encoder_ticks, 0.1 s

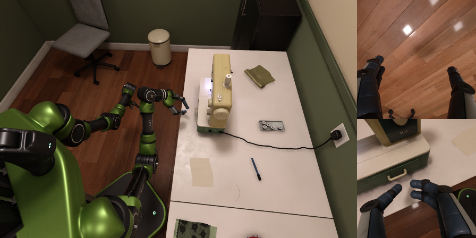R joints -46 44 95 -46 -97 160, 593 65 832, 32 -61 -73, -90 -44 -3, 17, tips 0 -39 146, 12 -3 138, -12 -6 136. L joints 41 33 51 -27 -113 -45, 442 594 405, 0 0 -100, -100 0 0, 126, tips 0 75 145, 12 -74 147, -12 -74 147. Torso joints 260. Camera 239 -391 1690, 30 44 -85, 78 -63 -4
1526,2550,3131,1523,944,3866,17,0,-39,146,12,-3,138,-12,-6,136,2512,2419,2626,1739,759,1537,126,0,75,145,12,-74,147,-12,-74,147,260

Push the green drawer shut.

1524,2555,3131,1520,938,3863,17,0,-39,146,12,-4,138,-12,-6,136,2512,2419,2627,1739,758,1537,126,0,75,145,12,-74,147,-12,-74,147,260
